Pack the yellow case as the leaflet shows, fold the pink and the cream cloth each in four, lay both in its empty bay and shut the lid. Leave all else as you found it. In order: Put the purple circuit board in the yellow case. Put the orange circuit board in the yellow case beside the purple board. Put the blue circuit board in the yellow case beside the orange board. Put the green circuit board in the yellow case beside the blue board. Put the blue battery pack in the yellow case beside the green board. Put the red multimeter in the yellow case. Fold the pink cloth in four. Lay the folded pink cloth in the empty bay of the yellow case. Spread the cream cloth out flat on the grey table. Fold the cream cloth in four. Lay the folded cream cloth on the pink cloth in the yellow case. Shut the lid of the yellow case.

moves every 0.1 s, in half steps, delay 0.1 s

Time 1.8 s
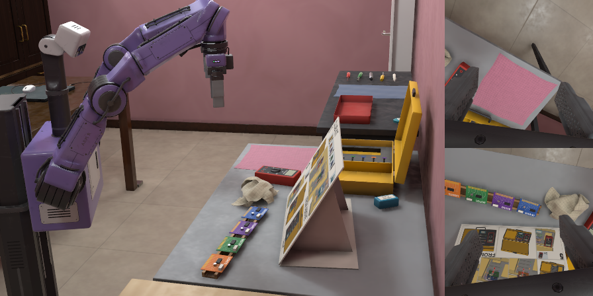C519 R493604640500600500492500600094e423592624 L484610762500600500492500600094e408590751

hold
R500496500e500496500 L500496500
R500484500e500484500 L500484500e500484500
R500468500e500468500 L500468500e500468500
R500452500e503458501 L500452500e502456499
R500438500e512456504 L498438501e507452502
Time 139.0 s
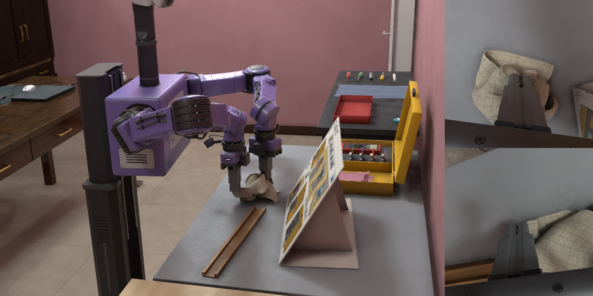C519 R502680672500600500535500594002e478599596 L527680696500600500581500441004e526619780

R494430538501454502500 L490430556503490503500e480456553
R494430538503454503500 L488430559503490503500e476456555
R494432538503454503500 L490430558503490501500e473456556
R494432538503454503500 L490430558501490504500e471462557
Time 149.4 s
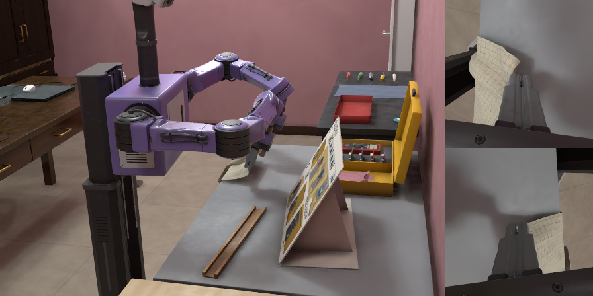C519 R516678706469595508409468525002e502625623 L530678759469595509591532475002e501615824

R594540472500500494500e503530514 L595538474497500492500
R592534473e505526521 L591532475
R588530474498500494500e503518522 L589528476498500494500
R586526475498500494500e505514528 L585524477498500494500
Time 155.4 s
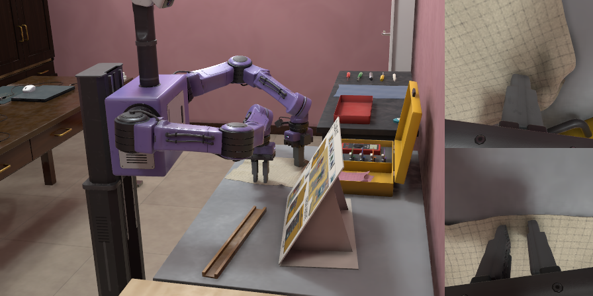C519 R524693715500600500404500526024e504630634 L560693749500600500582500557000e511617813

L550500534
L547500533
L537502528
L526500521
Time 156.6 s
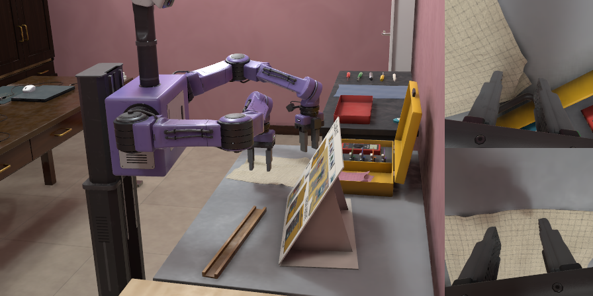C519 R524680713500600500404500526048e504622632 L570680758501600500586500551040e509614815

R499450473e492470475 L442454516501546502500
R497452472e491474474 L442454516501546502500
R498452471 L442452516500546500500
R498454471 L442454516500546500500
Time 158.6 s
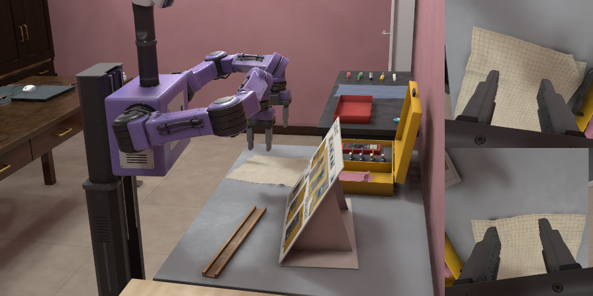C519 R523662703500600500405500531048e500609622 L543662765500600500595500469048e490615831

R508606561500522500500e523558555 L532606489500522500500
R506606555500520500500e517558551 L528604490499520498500e525532487
R505598547502516499500e514554546 L523598492499518498500e521532488
R504586530501512497500e505548532 L515586495e518528490
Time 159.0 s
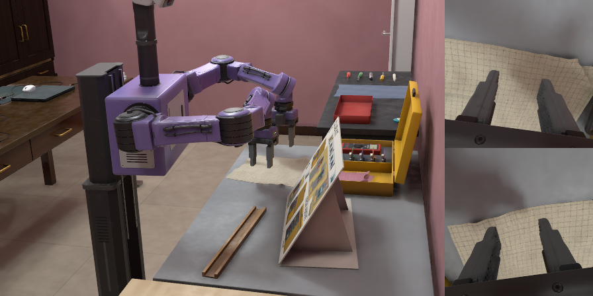C519 R525680713499600499410500543048e504619631 L548680764499600500591501457048e495618828

R501570516e503540516 L508570497e509512495
R499550504 L502548499e507512496
R500530500 L500530500
R500514500 L499514498500502500500
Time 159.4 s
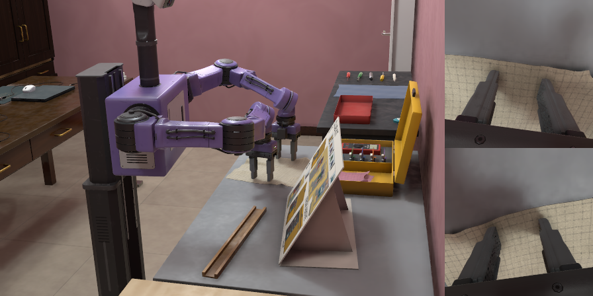C519 R525692716500600500411500546048e505626635 L550692763500600500589500454048e497622827

hold
R500502500
R500502500501500502490 L500502500500500500490
R500502500501500502490 L500502500500500500490
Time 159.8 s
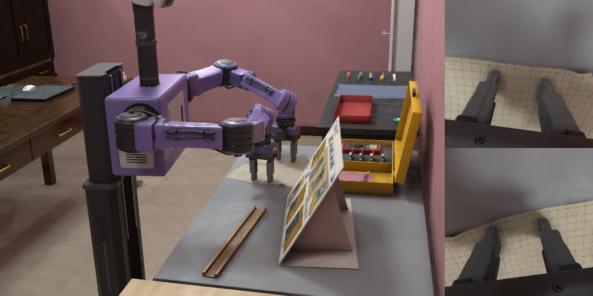C519 R525693716500600500411501546048e505627635 L550693763500600500589500454048e498622827

R500502500500500500490 L500502500500500500490
R500502500500500500490 L500502500500500500490
R500502500500500500490 L500502500500500500490
R500502500500500500490 L500502500500500500490
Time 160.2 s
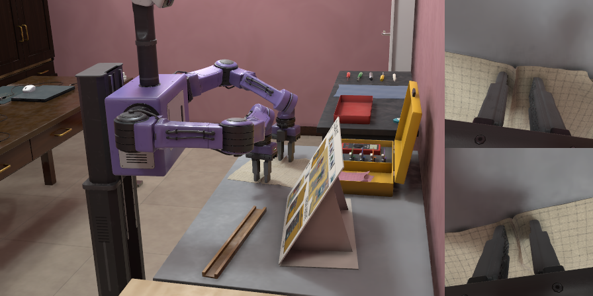C519 R525693716500600500411500546021e505627635 L550693763500600500589500454025e498622827

R502502499500500500490 L500502500500498500490
R502502499500500500491 L500502500500498500491
R500502500500500500494 L500502500498500501493
R500502500500500500495 L500502500498500501495
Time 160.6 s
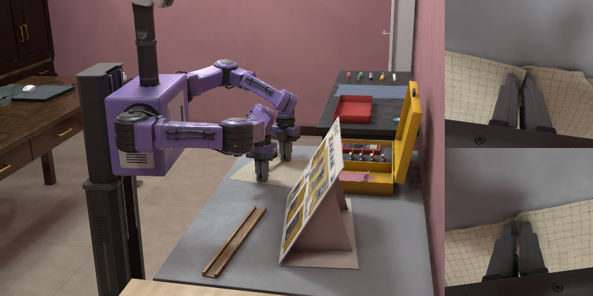C519 R525693716500600500411500546003e505627635 L550693763500600500589500454006e498622827

hold
hold
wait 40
R503492497500494500500 L494494502500496500500
R507482496500488500500 L487482505500488500500
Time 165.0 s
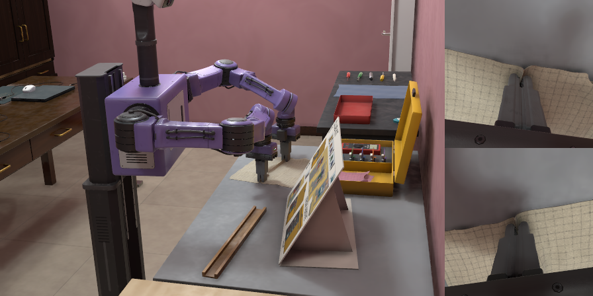C519 R525693716500600500411500546003e505627636 L550693763500600500589500454003e497622827

R513462494501478502500 L475462508501478502500
R513444494501472502500e501486496 L464444512501472504500
R503430497503472508500 L455432516503472509500
R488424502505478515500 L450424515505478515500
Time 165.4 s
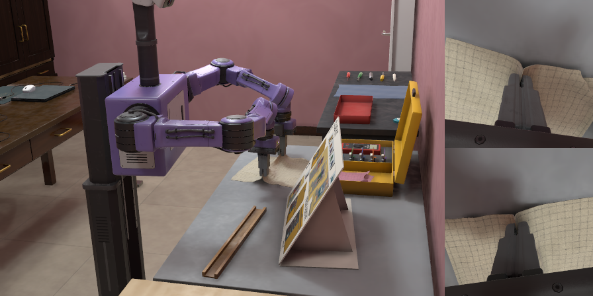C519 R527686715499600500406499534003e505625635 L545686765499600500594501466003e494621829

R468420507508486525500 L446418516508486525500
R455414511509494533500e498468501 L442414516511494532500
R446414514510498535500e498472501 L442412516510498537500
R446416514508500535500 L446416514510500537500
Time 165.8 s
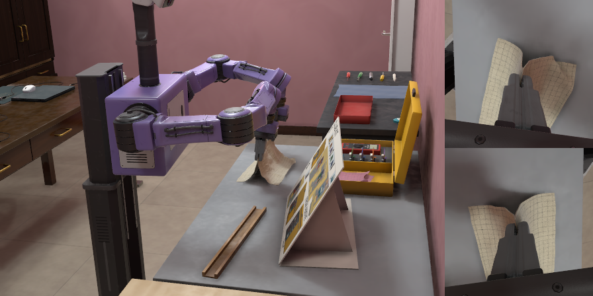C519 R522672716484599505405484526003e505619634 L536672767485599504595516474003e491617831

R456432513508500529500 L456430513508500531500
R467450509505500521500 L467450509506500523500
R480472505503500514500 L482472504
hold
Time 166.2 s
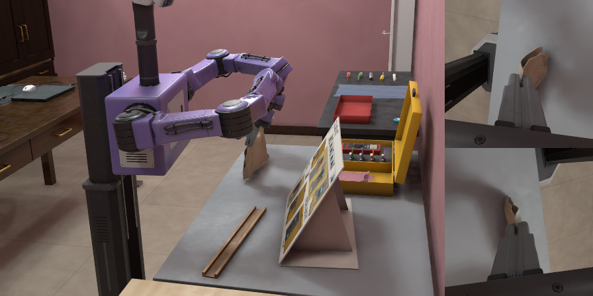C519 R515660718469595509409468525003e504614634 L528661770469595508591532475003e492612829

L498496501
L500498500501502502500
hold
R500500500
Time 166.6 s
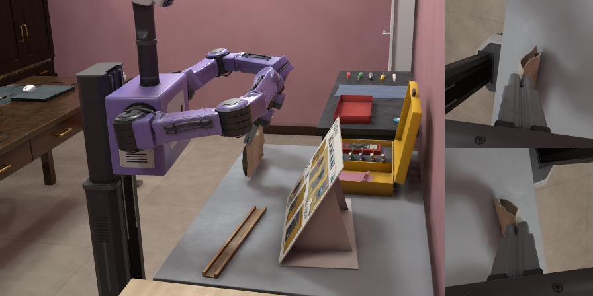C519 R514660719467594509410466525003e504614635 L528660770467594509591534475003e492612829

hold
hold
hold
hold
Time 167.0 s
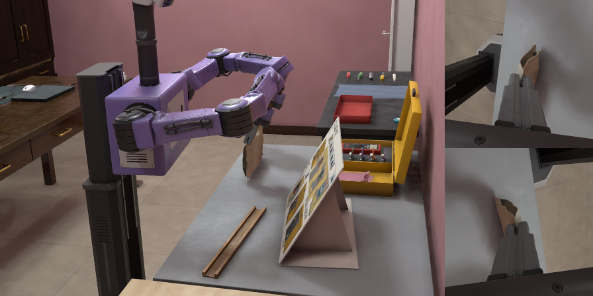C519 R514660719467594509410466525003e504614635 L528660770467594509591534475003e492611829

hold
hold
hold
hold
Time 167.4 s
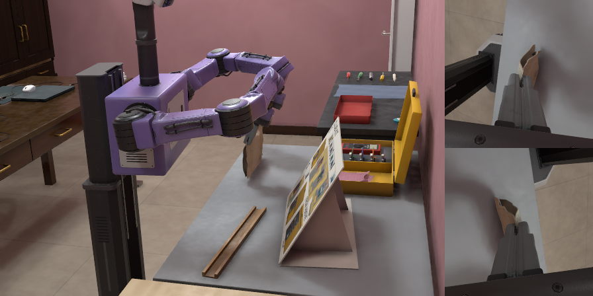C519 R514660719467594509410466525003e504614635 L528660770467594509591534475003e492611829

R508508497 L508508497501500502500e511510494
R520518495501500504500 L517518494501500504500e518506490
R537536490502500506500 L535536490502500506500e535506478
R552548486503500508500 L550548487503500508500
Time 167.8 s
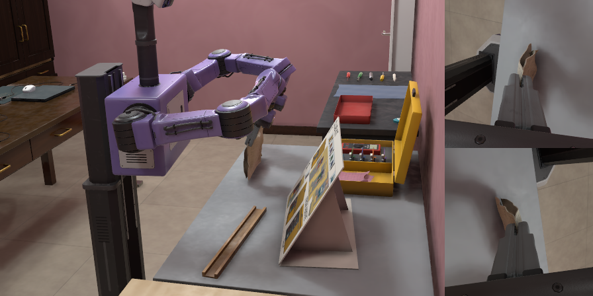C519 R516661718466594509410465525003e504615635 L530661769466593509590536475003e494612828

R560558484503500508500 L560558484503498508500
R562560483503500508500e505546515 L562560483502500506500
R562560483e505546515 L562560483501500504500
R560558484 L560560484
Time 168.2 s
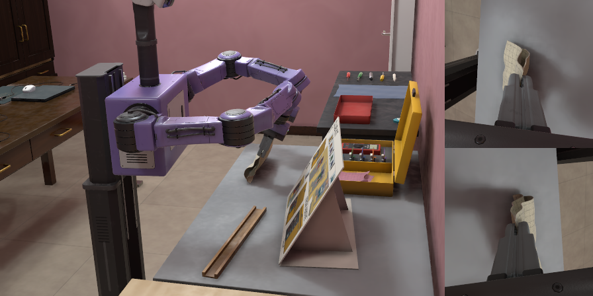C519 R526671715461592510412460525003e505621637 L540671766461592511588540476003e502613822

R557558482500500500500 L560558484
R557558482 L558558484
R556558485 L558558484
R554556486 L554556486
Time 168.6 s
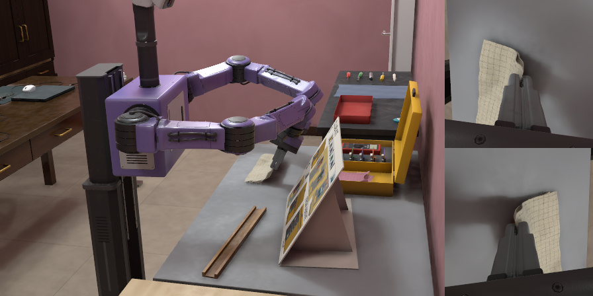C519 R536681712460591511412459524003e505628640 L550681764460591511588541476003e510617814

R544546487 L545546489
R533532491500500500521 L533532491499500498521
R517518494e499514515 L519518494
Re498512505
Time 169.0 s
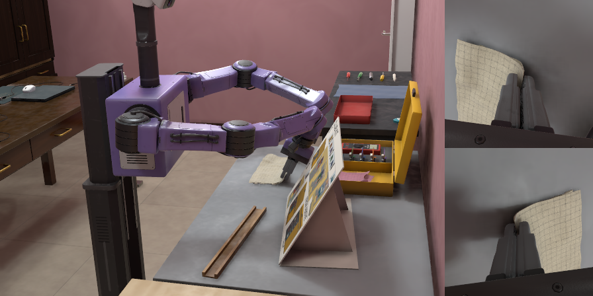C519 R544689710460591511412459524019e506632646 L557689762460591511588541476022e515620808

hold
R500498500501500497500 L500498500
R502492499499500492500 L502490499498500494500
R506482498497500486500 L506482498497500486500
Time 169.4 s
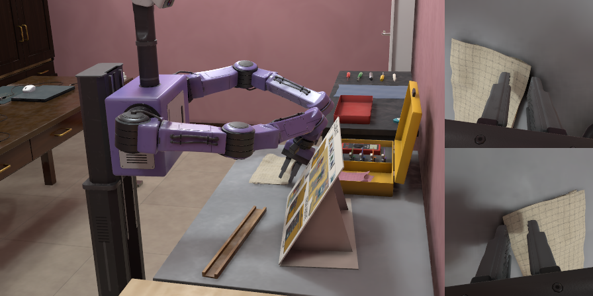C519 R544689710461591511412459524024e505633646 L558689761461591511588540476024e516621807

R507466496494500477500 L509466497494502477500e479498531
R506452485494500470540 L509456497492504471522e469494540
R491446467500502468540 L504456501489514474500
R474444448505502471540e483472388 L499464503491524480500e482494523
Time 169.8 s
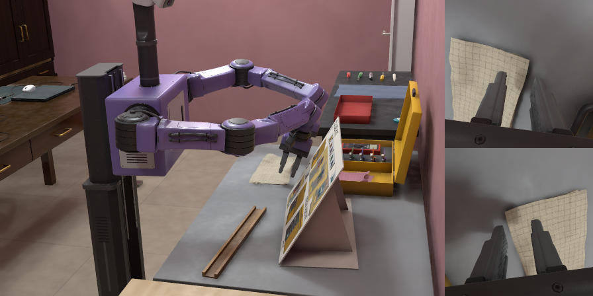C519 R545683709474596508407473525047e505629642 L560684761474596508592527473045e513620812

R454446427512502475528e468484363 L492474503492536488500e476496527
R441448414516502480500e451492352 L488480502493542492500e482502521
R432450407519502481500e434496351 L485484505494544496500
R430450406519502483500e420500358 L483484506494546496500
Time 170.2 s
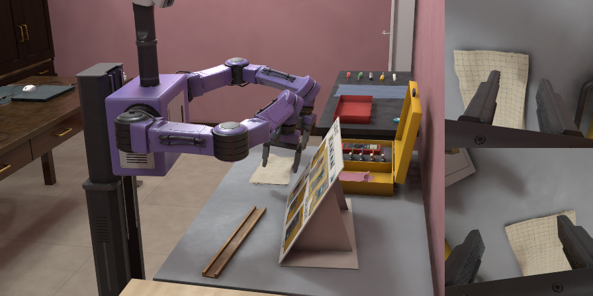C519 R537674697490598515404486525090e501625620 L558679762483598507586518453046e509619816

R430450406519502483500e405504365 L483486506494546496500
R431450403520502485500 L483486506493546498500
R432450405520502485500 L483486506495546498500
R435454410518502485500 L484484503495546498500
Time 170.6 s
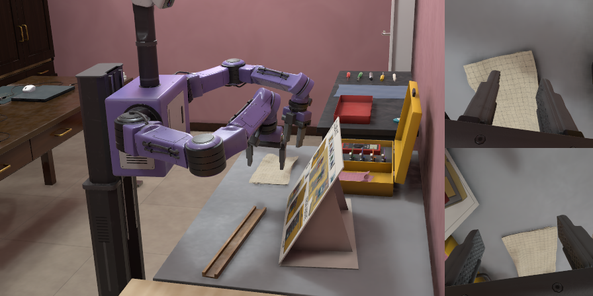C519 R525665680502596527403495526090e485625596 L555677763487599507570514430046e506620820

R446462428514502487500 L484484503494546496500
R460472446511502490500 L485486505493546498500
R479484469 L485486505493546498500
L486488507495544498500
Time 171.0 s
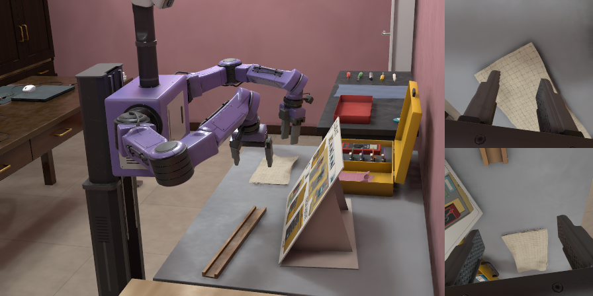C519 R516659668511593535404501527090e466625582 L553674763491599507548510413046e503620822

L485486505494544496500
L485486505494546496500
L484484503493546498500
L482486504495546498500
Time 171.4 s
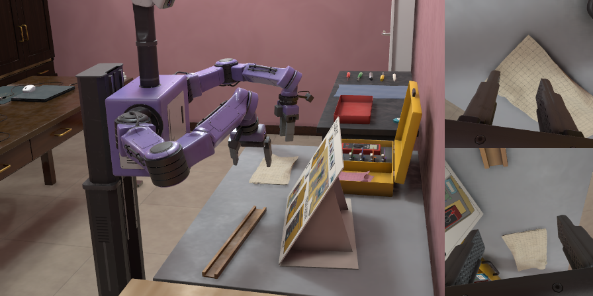C519 R516659667510593536404500527090e463625580 L550671764495600505523506403046e499621825

L482486504495546498500
L484486503494546496500
L484486503493544498500
L484486503495542498500
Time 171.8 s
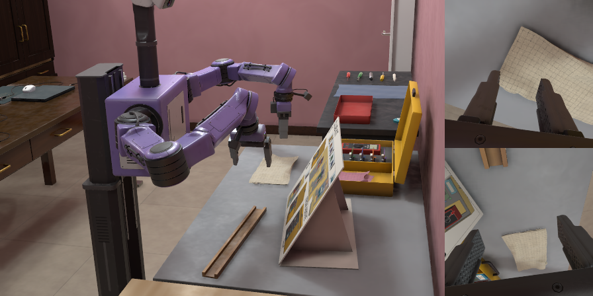C519 R516659667510593536404500527090e463625580 L547669765498600503495503400046e496621828

L486488503495536498500
L491492503497526499500
L494496502497514499500
L498498501
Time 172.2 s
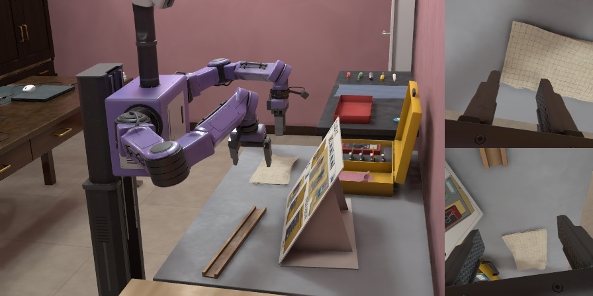C519 R516659667510593536404500527090e463625580 L545667765500600500475500403046e492621830

hold
hold
L501514502
L499530504
L498560507
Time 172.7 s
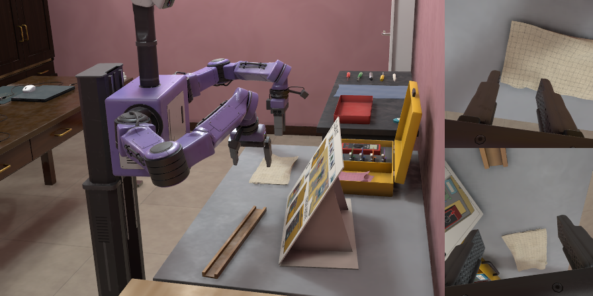C519 R516659667510593536404500527090e463625580 L545667766500600500474500403046e492621830

L499584511500502500500
L499594509
L499590509
L499576504
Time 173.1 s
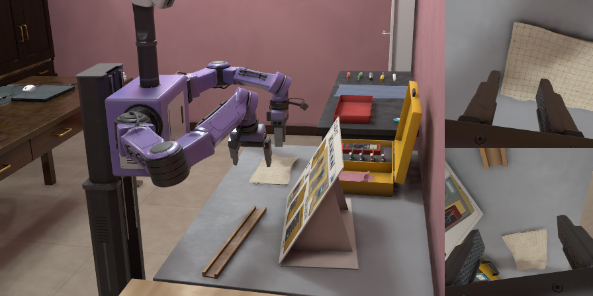C519 R516659667510593536404500527090e463625580 L545680767500600500473500404046e491624831

L499560503
L500540500e499516498
L500526500
L500512500500500500500
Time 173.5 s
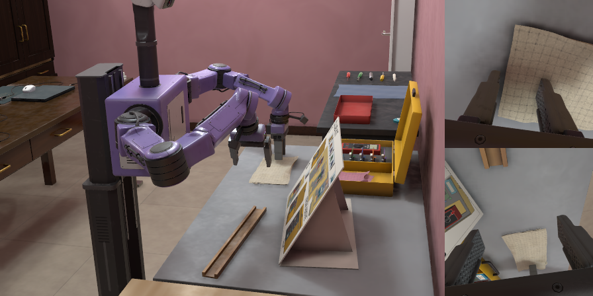C519 R516659667510593536404500527090e463625580 L545691768500600500473500404046e491627831

hold
hold
L500504500500500500460
L500504500500500500460
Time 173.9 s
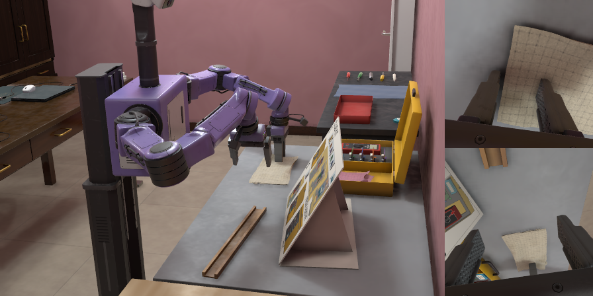C519 R516659667510593536404500527090e463625580 L545693768500600500473500404046e491628831

L501504502500500500465
hold
hold
hold
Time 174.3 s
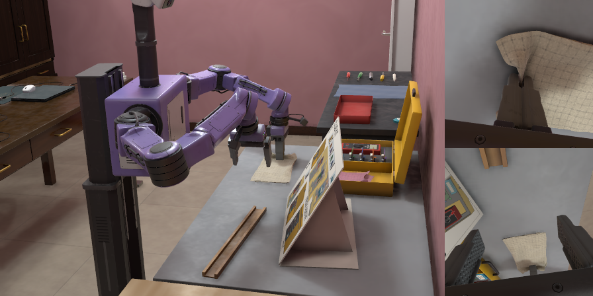C519 R516659667510593536404500527090e463625580 L545693767500600499473499404004e490628831

L499490498
L497476492503500501500
L495450480504500501500
L491430467508500497500
L487422450517500494500
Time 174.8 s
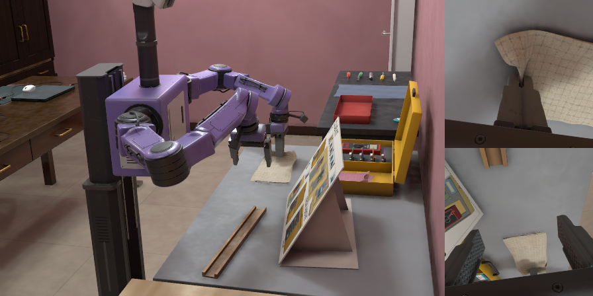C519 R516659667510593536404500527090e463625580 L544688766500600501473501404004e491627831

L482426436527500493500
L480438424533500493500e587466432
L478450419537500491500e595462413
Re503506501 L477466413537500490500
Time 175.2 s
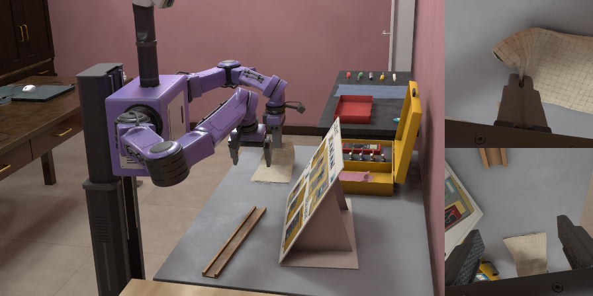C519 R516659667510593536404500527090e463625580 L541675754504599516473517405004e501622824

L475482407537500490500
L475500407535500490500
L475514409533500491500
L475530415528500490500
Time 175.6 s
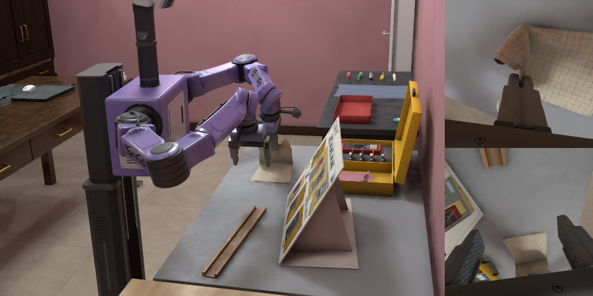C519 R516659667510593536404500527090e463625580 L537673739510592537475539411004e517614804

L478542423523500492500
L481550432519500494500e530510390
L484552440513500495500
L484552448511500496500
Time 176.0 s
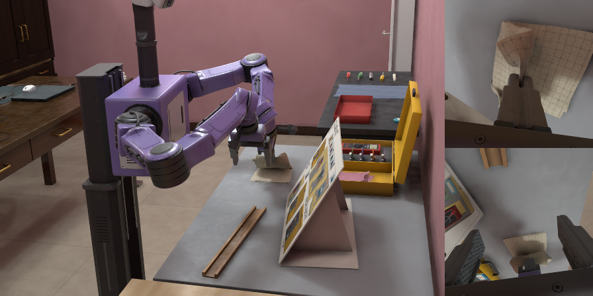C519 R516659667510593536404500527090e463625580 L533680725514585550477552418004e525610781

L487550456508500497500
L490540465506500498500
L492528477504500499522
L495516487
